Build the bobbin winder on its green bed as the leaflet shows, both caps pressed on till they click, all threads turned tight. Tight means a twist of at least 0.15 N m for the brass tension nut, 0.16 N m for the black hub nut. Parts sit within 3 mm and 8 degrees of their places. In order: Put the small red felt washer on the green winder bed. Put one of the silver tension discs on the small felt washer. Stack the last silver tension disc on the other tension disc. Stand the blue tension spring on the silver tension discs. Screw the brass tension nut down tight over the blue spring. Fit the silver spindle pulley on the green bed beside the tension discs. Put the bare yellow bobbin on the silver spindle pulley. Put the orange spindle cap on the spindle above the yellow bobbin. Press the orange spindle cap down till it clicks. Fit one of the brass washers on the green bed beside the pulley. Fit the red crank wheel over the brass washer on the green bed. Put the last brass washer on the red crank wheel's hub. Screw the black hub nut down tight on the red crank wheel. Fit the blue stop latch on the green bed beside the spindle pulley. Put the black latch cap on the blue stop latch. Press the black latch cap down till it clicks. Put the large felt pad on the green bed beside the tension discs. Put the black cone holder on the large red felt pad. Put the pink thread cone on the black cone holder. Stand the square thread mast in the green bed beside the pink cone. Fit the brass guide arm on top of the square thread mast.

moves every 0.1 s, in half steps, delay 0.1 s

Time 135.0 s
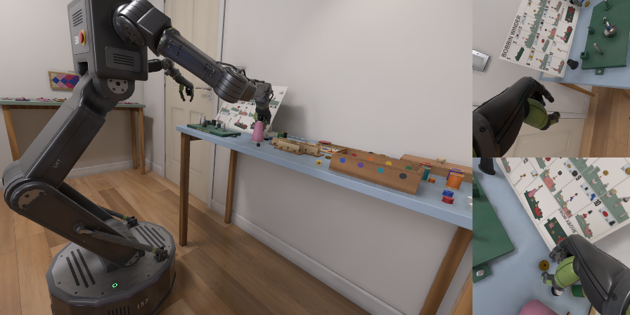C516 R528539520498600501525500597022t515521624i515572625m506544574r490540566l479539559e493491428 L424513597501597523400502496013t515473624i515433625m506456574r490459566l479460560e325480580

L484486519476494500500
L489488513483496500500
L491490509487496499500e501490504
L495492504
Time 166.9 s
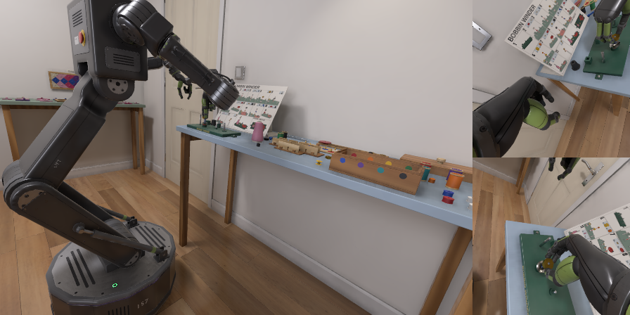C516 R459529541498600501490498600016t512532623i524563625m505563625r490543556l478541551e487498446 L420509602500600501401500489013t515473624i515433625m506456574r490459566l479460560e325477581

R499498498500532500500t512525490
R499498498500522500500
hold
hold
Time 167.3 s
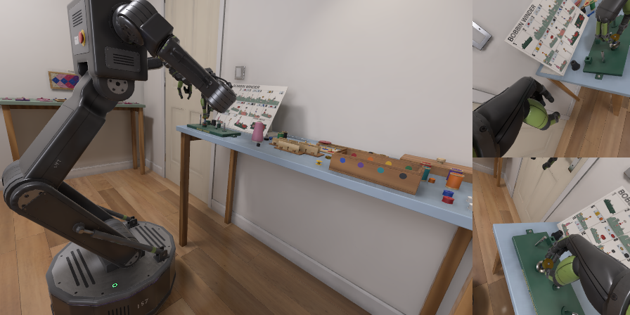C516 R459529541498600501508499600016t511532623i524563625m506563625r490543556l478541551e485501447 L420510602500600501401500489013t515473624i515433625m506456574r490459566l479460560e325477581

R498498497502510499500
R498498497502522499500t514525490
R498498497500526500500
R496498498500524500500
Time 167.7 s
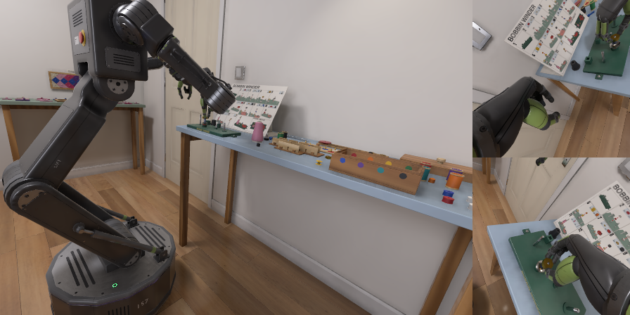C516 R459529541499600502519498598015t511532623i524564625m505561624r490543556l478541551e484502447 L420510602500600501401500489013t515473624i515433625m506456574r490459566l479460560e325477581

R496498498500516500500i497484495m500491496
hold
Rt515525489i496484494
hold
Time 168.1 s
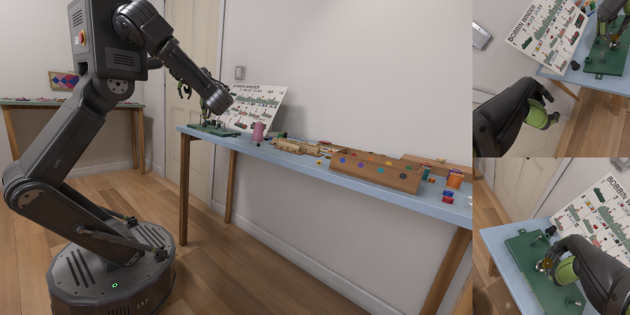C516 R460529541499600502527498596015t511532623i525564625m505560624r490543556l478541551e482503448 L420509602500600501401500489013t515473624i515433625m506456574r490459566l479460560e325477581

Rt512522491m501496498
Rt511516495i497490497
Rt509500502i497508503m500485484r500499501
Rt503474504i495528502m499480466r500500503l500500501
Rt501464501i496534499m498485458r500499504l501499503
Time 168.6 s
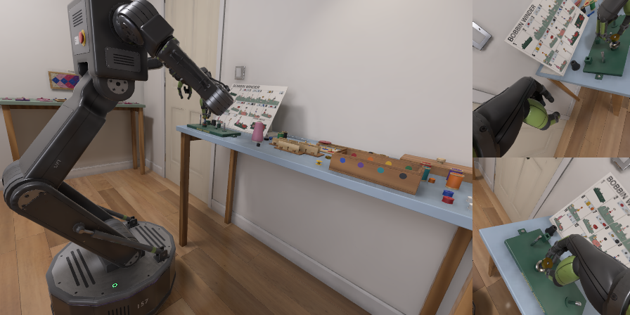C516 R460529541499600502528498596017t513531624i523567626m507560622r490543556l478541551e482503448 L420510602500600501401500489013t515473624i515433625m506456574r490459566l479460560e325477581

Rt499463497i495527496m500493468r500498508l500499504
Ri496515496m501501484r500498506l500499503
Ri497507498m501500492r500499504
Rr500500502l500500502
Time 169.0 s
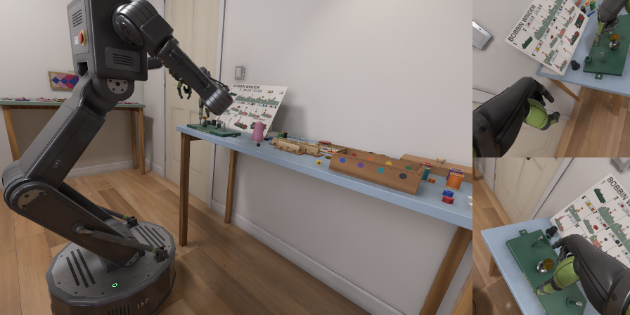C516 R459529541499600502528498596067t515491624i517602625m505544578r490541564l478540555e482503449 L420509602500600501401501489013t515473624i515433625m506456574r490459566l479460560e325477581

R502498499
R500496497t500510501i499495501l501499504
R499484498t500516501i500489501
R504470499t500514501i500486501
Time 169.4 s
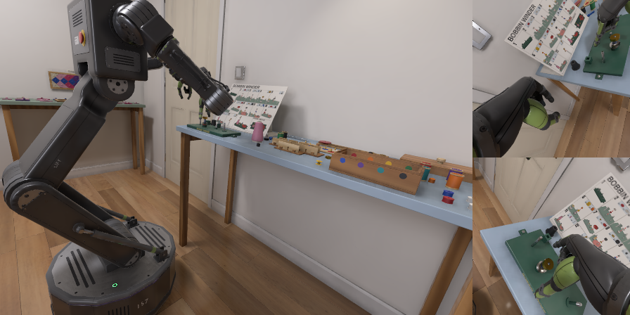C516 R459529541499600502528499596068t515491624i515604624m506544574r490541566l478540558e482503449 L420510602500600501401500489013t515473624i515433625m506456574r490459566l479460560e325477581

R529468499500496500500t500512500i500487500
R559476497500494500500t500513500i500487500
R589482493500492500500t500513500i500487500
R607486487500488500500t500511500i500487500
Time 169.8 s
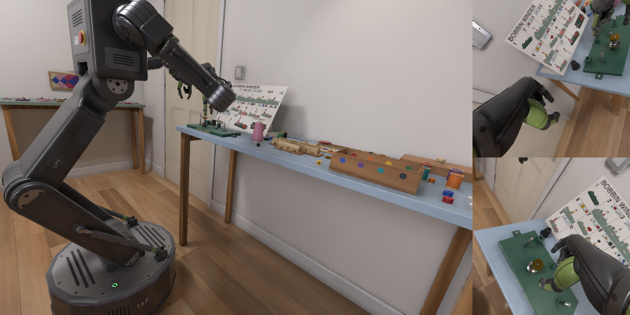C516 R465523541499600502525499597040t515510625i515586625m506544574r490541566l479539560e485500448 L420510602500600501401500489013t515473624i515433625m506456574r490459566l479460560e325477581

R616488480500486500500t500501500i500497500
R619490473500486500500t501510498i501489498m500500498r500500498l500500498
R620492465500486500500t500502500i500496500m500500501r500499500l500500499
R617492457500486500500t500499500i500500501m500500501r500500501l500500501
